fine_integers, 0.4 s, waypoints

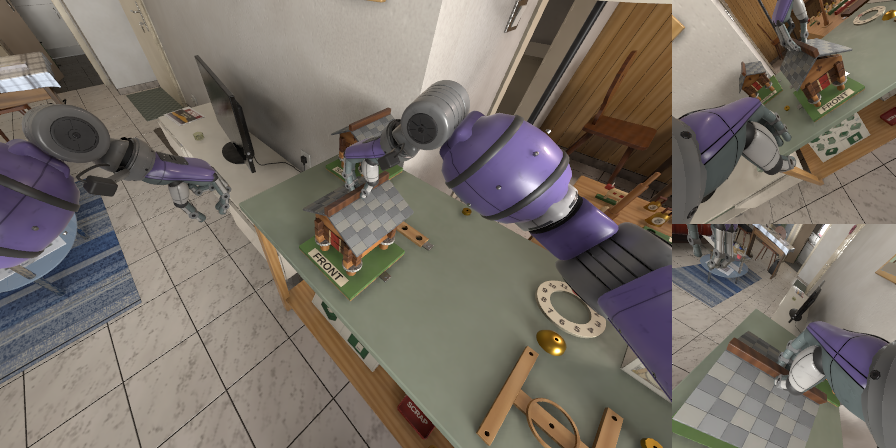R 553 -49 211, 3 2 -100, 75 66 3, 8, tips 14 34 124, 23 58 125, 6 58 126, -10 43 56. L 501 250 200, 0 0 -100, -65 76 0, 24, tips 15 -27 124, 23 -66 125, 6 -66 125, -10 -40 66. Base. Head 0 48. Camera 148 0 553, 67 0 -74, 0 -100 0
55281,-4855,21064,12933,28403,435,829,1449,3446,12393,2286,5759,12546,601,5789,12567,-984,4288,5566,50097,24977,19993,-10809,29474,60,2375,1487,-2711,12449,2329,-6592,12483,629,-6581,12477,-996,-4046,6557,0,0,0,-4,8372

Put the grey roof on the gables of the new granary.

55267,-4829,19614,12936,28402,452,0,1670,5777,11486,2087,4472,12097,549,4597,11976,-981,4250,5601,50082,24939,20008,-10820,29477,112,2386,1501,-2695,12421,2324,-6542,12476,627,-6549,12472,-1011,-3997,6405,3,1,0,-12,8365
